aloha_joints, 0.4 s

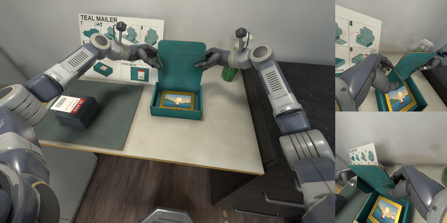R joints 20 64 -44 51 88 -59 19, 680 -33 1075, -17 84 -51, 99 16 -6, 2, tips 15 35 124, 21 52 125, 4 52 125, -13 52 120, -27 50 109. L joints 39 78 -81 54 127 -49 10, 672 123 1075, -13 -84 -52, -99 11 7, 44, tips 16 -15 124, 21 -74 125, 4 -75 125, -12 -74 122, -27 -77 110. Torso joints 619. Base. Head 8 52. Camera 109 10 1474, 61 9 -79, 14 -99 0
[0.676, 1.361, -1.408, 0.934, 2.223, -0.859, 0.174, 0.46, 0.016, -0.015, 0.124, 0.021, -0.074, 0.125, 0.004, -0.075, 0.125, -0.012, -0.074, 0.122, -0.027, -0.077, 0.110, 0.350, 1.114, -0.768, 0.895, 1.528, -1.033, 0.338, 0.02, 0.015, 0.035, 0.124, 0.021, 0.052, 0.125, 0.004, 0.052, 0.125, -0.013, 0.052, 0.120, -0.027, 0.050, 0.109, 0.619, 0.000, 0.000, 0.000, 0.139, 0.906]

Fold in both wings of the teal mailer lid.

[0.698, 1.363, -1.372, 0.824, 2.257, -0.976, 0.078, 0.57, 0.015, -0.012, 0.125, 0.021, -0.081, 0.125, 0.004, -0.082, 0.125, -0.012, -0.082, 0.122, -0.027, -0.084, 0.110, 0.316, 1.152, -0.763, 0.806, 1.541, -1.064, 0.341, 0.00, 0.016, 0.061, 0.112, 0.020, 0.040, 0.119, 0.004, 0.042, 0.120, -0.012, 0.051, 0.120, -0.027, 0.050, 0.109, 0.620, 0.000, 0.000, 0.000, 0.137, 0.906]
